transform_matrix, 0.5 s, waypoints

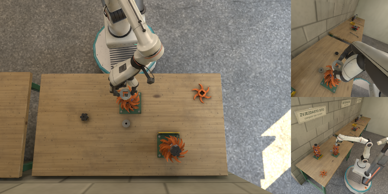R 613 23 316, 36 1 -93, 1 -100 0, 30, tips 22 32 176, 21 102 178, 9 64 89, -15 61 79, -31 59 72. Base. Camera 800 103 1214, -17 2 -98, 11 99 0
matrix: 0.935 0.012 0.355 0.613 0.010 -1.000 0.007 0.023 0.355 -0.002 -0.935 0.316; gripper: 0.030; thumb: 0.022 0.032 0.176; index: 0.021 0.102 0.178; middle: 0.009 0.064 0.089; ring: -0.015 0.061 0.079; little: -0.031 0.059 0.072
base: 0.000 0.000 0.000

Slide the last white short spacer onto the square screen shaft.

matrix: 0.934 0.012 0.357 0.613 0.010 -1.000 0.007 0.023 0.357 -0.003 -0.934 0.269; gripper: 0.014; thumb: 0.025 0.065 0.167; index: 0.026 0.070 0.169; little: -0.030 0.059 0.072
